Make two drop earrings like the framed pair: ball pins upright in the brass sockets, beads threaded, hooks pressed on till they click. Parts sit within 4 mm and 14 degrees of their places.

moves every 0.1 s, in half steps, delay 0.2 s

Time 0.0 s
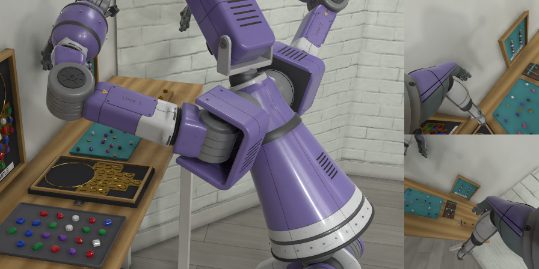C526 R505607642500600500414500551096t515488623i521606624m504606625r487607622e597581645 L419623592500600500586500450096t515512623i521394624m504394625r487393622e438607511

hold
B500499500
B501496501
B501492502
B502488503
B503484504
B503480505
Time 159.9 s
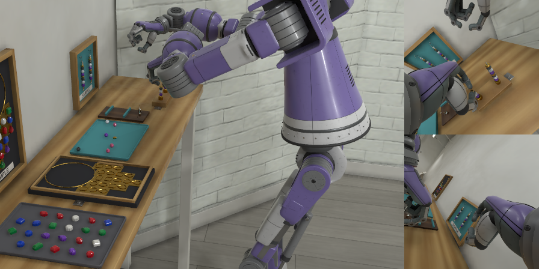C526 R450644708453574453447433448008t517531606i518564608m506543574r490540566e550625718 L475667678500600500594500466005t518468607i519441608m507456565r490458558e492626594

L500474500
L498448499r500500502
L498424496500502500500m499500501
L493418486500504500500e478462492
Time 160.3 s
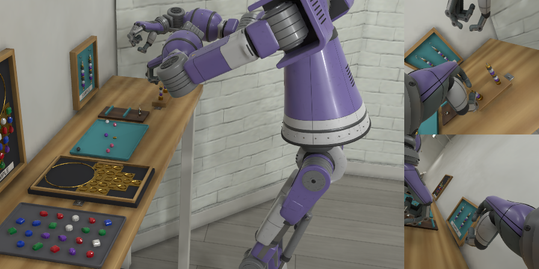C526 R450644708453574453447433448008t517531606i518564608m506543574r490540566e550625718 L475663678500600500594500466008t518469606i518437608m507457573r490460565e491624594

L479444459500514500500e474470453
L462484430500524500500e479486410
L453512409500526500500e488498383
L454522405500524500500e498498381
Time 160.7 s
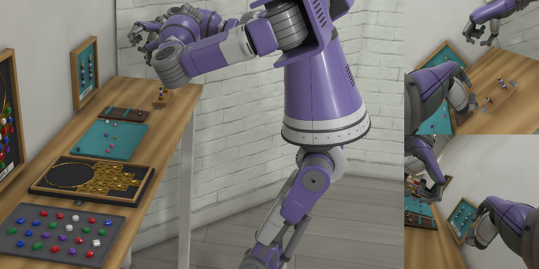C526 R450643708453574452447433448008t517531606i518564608m506543574r490540566e550625718 L473650674499600500592501462008t518469606i518437608m506457574r490459566e487619591

L454530402498524499500e507496379
L454530405500524497500e517490386
L453528403501522498500e523484391
L454528402500522500500e526480400
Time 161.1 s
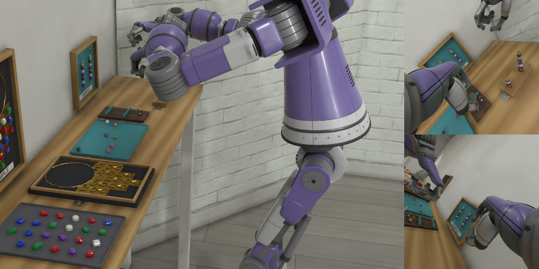C526 R450644708453574452447433448008t517531606i518564608m506543574r490540566e550625718 L463654655499600500584501445008t518469606i518437608m506457574r490459566e486618566

L454530402500522500500e528478407
L456530403500522500500
L453528403500524500500
L453528403500524500500
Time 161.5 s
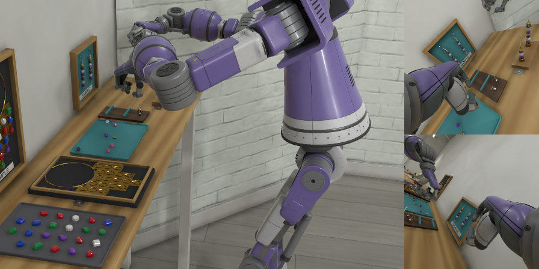C526 R450644708453574452447433448008t517531606i518564608m506543574r490540566e550625718 L453660634500600500573500432008t518469606i518437608m506457574r490459566e492614544

L457532417500520500500
L460534438500516500500
L466536466500510500500
L475536490
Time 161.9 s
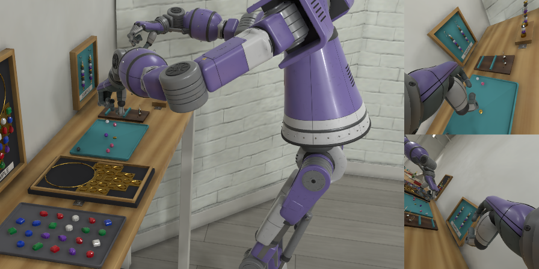C526 R450644708453574453447433448008t517531606i518564608m506543574r490540566e550625718 L444667615500600501561501421008t518469606i518437608m506457574r490459566e497610532

L487524500
hold
hold
hold
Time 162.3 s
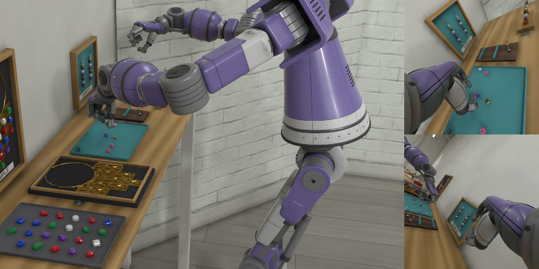C526 R450644708453574453447433448008t517531606i518564608m506543574r490540566e550625718 L438673610500600501558501418008t518469606i518437608m506457574r490459566e497611533

hold
L500518500
L500536500
L502542501
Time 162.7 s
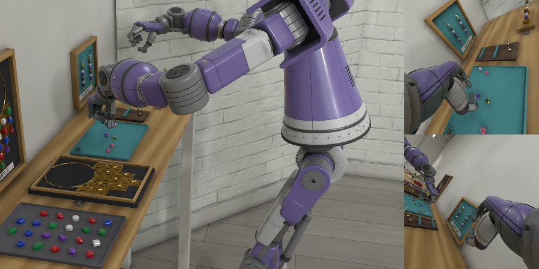C526 R450644708453574453447433448008t517531606i518564608m506543574r490540566e550625718 L438674610500600501558501418008t518469606i518437608m506457574r490459566e497611533

L500536500
L500526500
L500518500
L500508500
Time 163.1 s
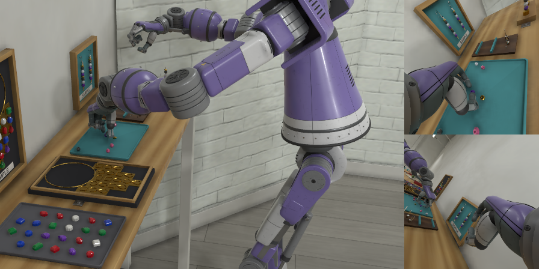C526 R450644708453574453447433448008t517531606i518564608m506543574r490540566e550625718 L438682610500600501558501418008t518469606i518437608m506457574r490459566e498615535

hold
L500502500
Li500499501
hold
